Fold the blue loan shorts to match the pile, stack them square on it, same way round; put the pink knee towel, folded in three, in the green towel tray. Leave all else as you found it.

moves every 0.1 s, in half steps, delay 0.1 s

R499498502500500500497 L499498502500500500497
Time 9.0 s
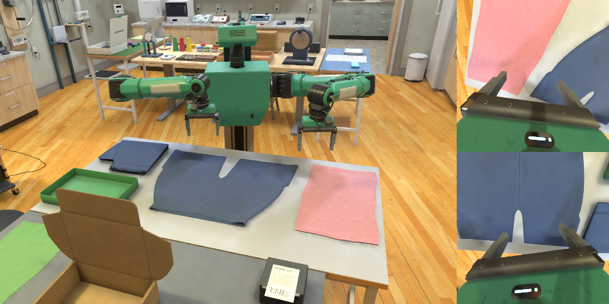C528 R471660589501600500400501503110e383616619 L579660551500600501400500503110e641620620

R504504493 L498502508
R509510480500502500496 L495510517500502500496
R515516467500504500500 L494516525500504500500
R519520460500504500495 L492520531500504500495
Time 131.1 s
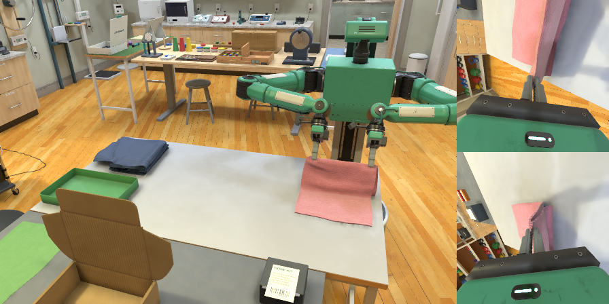C528 R584682568481580444526559576004e520630653 L635682551481580444526559576004e739637574

R505506516497500501500 L505506516e500496500
Le498496499
hold
hold
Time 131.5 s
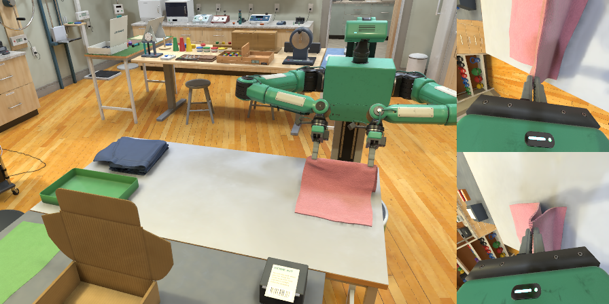C528 R585683570480580443526561575004e519631654 L636683554481580443526560576004e740637574

hold
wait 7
R501498503 L501498503
R501498504 L503498505 B501500500
R504498508 L505498506 B502499500
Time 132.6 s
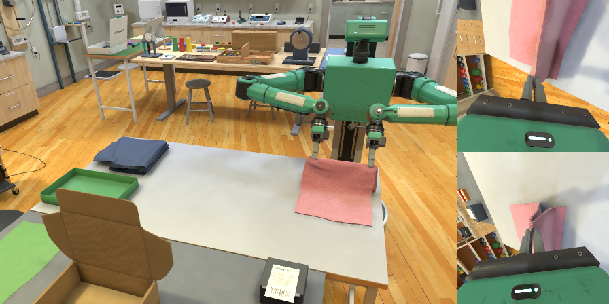C528 R585683570480580443526561575004e519631654 L636683554481580443526560576004e740638574

R506498508 L506498508 B504499500
R507498511 L507498511 B506499500
R508498513 L509498511 B507498500
R510498516 L512500514 B508497500
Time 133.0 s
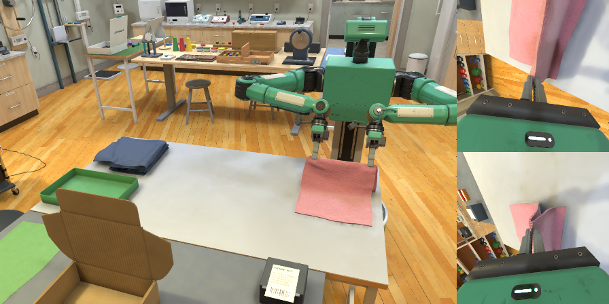C528 R585683570480580443526561575004e519631653 L636683554481580443526560575004e739638572

R511498518 L510498520 B510497500
R512498521 L512498521 B511498500
R512500521 L515498519 B512497500
R516498522 L516498522 B512497500
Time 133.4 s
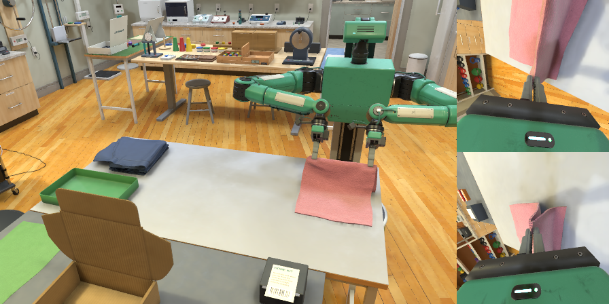C528 R585683570480580443526561575004e516631649 L636683554481580443526560575004e739638569

R516498524 L515498526 B513496500
R515498526 L517498526 B514496500
R516498528 L517498526 B515496500
R516498528 L517498526e510494503 B516496500
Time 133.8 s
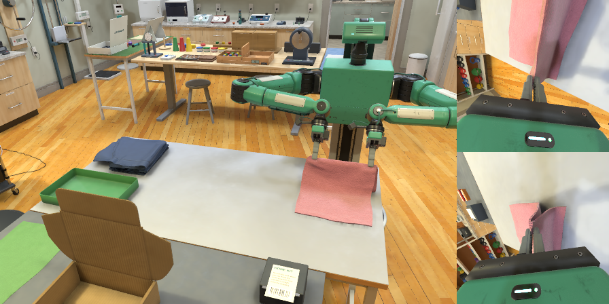C528 R585683570480580443525561575004e513631644 L637683554481580443526560575004e738638565

R518498529e506496494 L518498529 B516496500
R518498529e506488494 L518498529 B516496500
R518496529e507496492 L520498529 B516496499
R518498529e507500492 L520500529 B516496500
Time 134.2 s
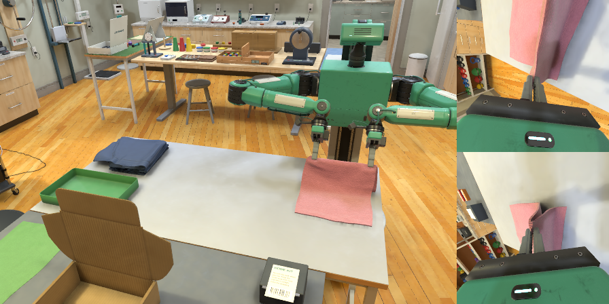C528 R585683570480580443526561575004e510630637 L636683553481580443526560575004e736637559

R517498526 L516498528 B515496500
R517498526 L517498526 B515496500
R517496526 L517498526 B515496500
R515498526 L517498526 B514496500
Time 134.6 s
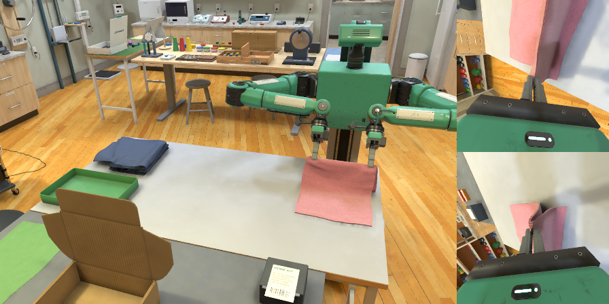C528 R585683570480580443526560575004e508629629 L636683553481580443526560575004e735637554

R514500523 L516498522 B513497500
R514498523 L514498521 B512497500
R515498519 L513498519 B511497500
R512498516 L511498518 B509497500
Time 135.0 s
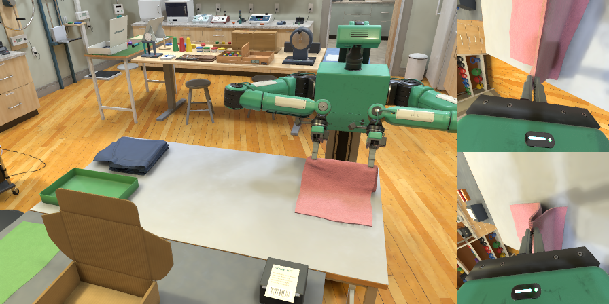C528 R585683570480580443526560575004e506629622 L636683553481580443526560575004e733637549

R508498515 L509498518 B508498500
R508498515 L510498516 B507498500
R507498513 L507498511 B506499500
R506498508 L506500508 B505499500
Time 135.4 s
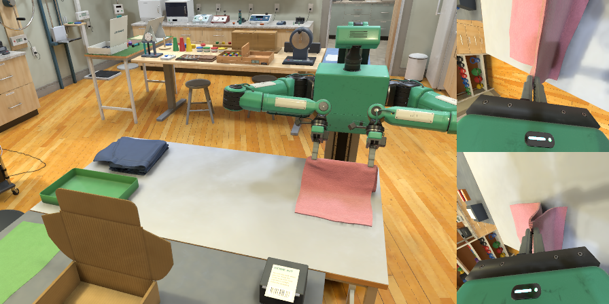C528 R585683570480580443526560576004e505629617 L636683553481580443526560575004e732637546

R505498506 L504498508
B501499500
hold
hold
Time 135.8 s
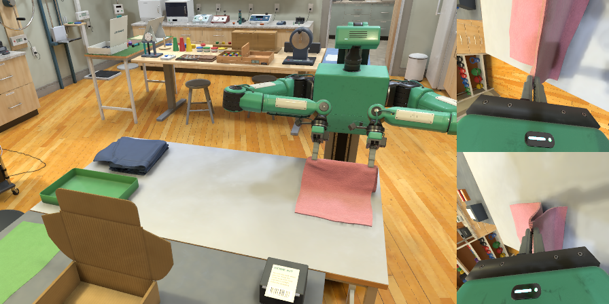C528 R585683569480580443526560576004e505629615 L636683553481580443526560575004e731637545

R499498502
hold
hold
hold
R498494499504500499500 L500494500504500499500
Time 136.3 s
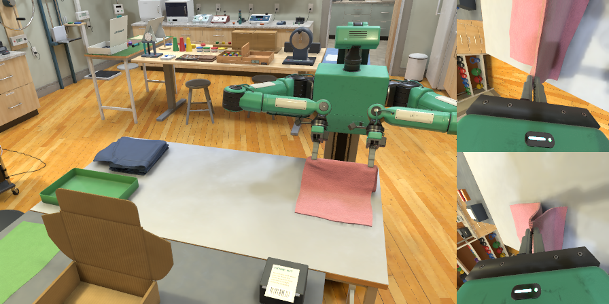C528 R585683569480580443526560576004e505629616 L636683553481580443526560575004e731637545

R497490495509500497500 L497488495509500497500
R496486492512500495500 L496486492512500495500
R496486492514500494500 L497486491514500496500
R497486491516500495500 L495484490516500495500
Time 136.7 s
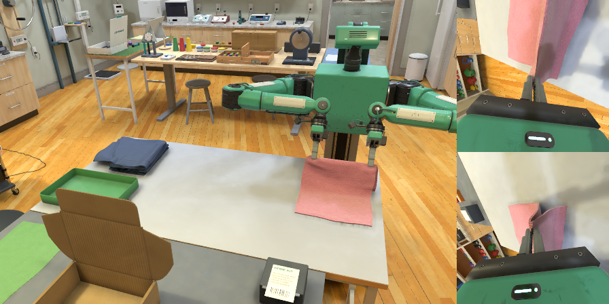C528 R584681568482584449527554580004e504628617 L636681551483584449527554580004e731636545

R495486488519500493500 L493486487519500493500
R492488485521502492500 L495488484521500494500
R493492483521502492500 L493490481521500494500
R492494479523500493500 L493492477523500493500
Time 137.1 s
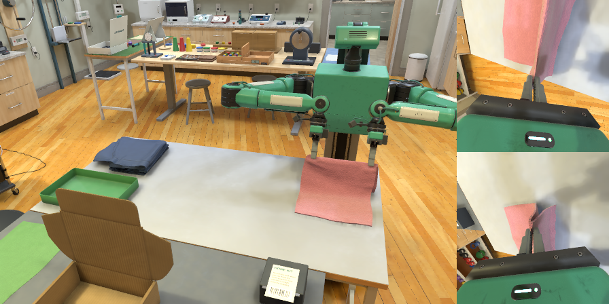C528 R582679565487592462530540587004e503627618 L634679548487592462530540587004e731634545

R491494474523500493500 L491494474524500491500
R491494470524500491500 L490496472524500491500
R489494469526500491500 L491496470526500491500
R489496469526500491500 L489496467526500491500
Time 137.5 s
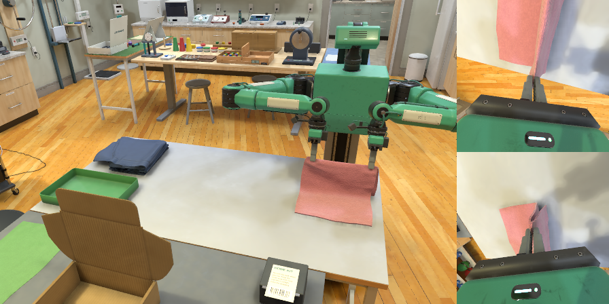C528 R580678558493598480532521592004e504628617 L632678542493598480532521592004e729634544

R489498467526500491500 L489498467526500491500
R489504469528500492500 L491504468526500491500
R489510469528500492500 L491510468526500491500
R489520469526500491500 L491520468526498489500
